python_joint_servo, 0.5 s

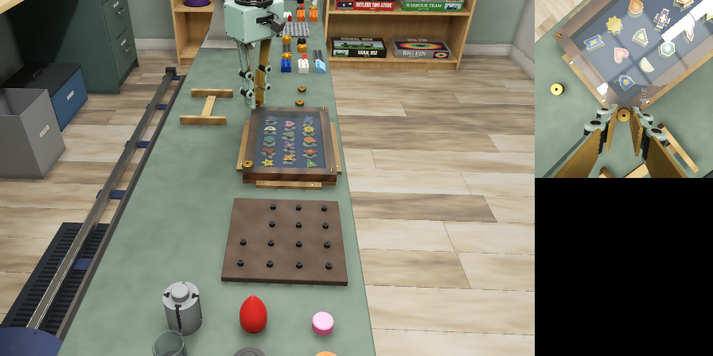R joints 7 44 94 0 42 -92, 857 -96 62, 0 0 -100, -100 8 0, 23. Torso joints 16. Base. Camera 124 -867 589, 57 57 -60, 70 -71 0
arm.servo_j([0.115, 0.770, 1.637, -0.003, 0.737, -1.601])
arm.gripper.move(0.023)
torso.move(0.016)
base.move(0.000, 0.000, 0.000)

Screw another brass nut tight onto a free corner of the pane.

arm.servo_j([0.116, 0.771, 1.636, 0.001, 0.739, -0.789])
arm.gripper.move(0.015)
